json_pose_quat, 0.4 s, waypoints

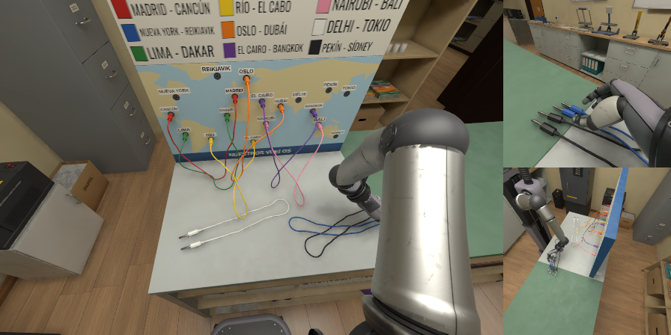R 390 -450 58, 18 -67 -72, -96 -27 0, 15, tips 12 20 105, 12 59 106, 5 37 62, -8 34 55. Base. Head -6 49. Camera 129 -10 609, 66 -6 -75, -10 -99 0
{"arm": {"position": [0.390, -0.450, 0.058], "rotation": [0.228, 0.737, -0.561, 0.299], "gripper": 0.015, "thumb": [0.012, 0.020, 0.105], "index": [0.012, 0.059, 0.106], "middle": [0.005, 0.037, 0.062], "ring": [-0.008, 0.034, 0.055]}, "base": [0.000, 0.000, 0.000], "head": [-0.100, 0.850]}

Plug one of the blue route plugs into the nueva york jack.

{"arm": {"position": [0.390, -0.452, 0.051], "rotation": [0.229, 0.737, -0.561, 0.300], "gripper": 0.013, "thumb": [0.013, 0.023, 0.105], "index": [0.013, 0.056, 0.106], "middle": [0.005, 0.037, 0.063]}}
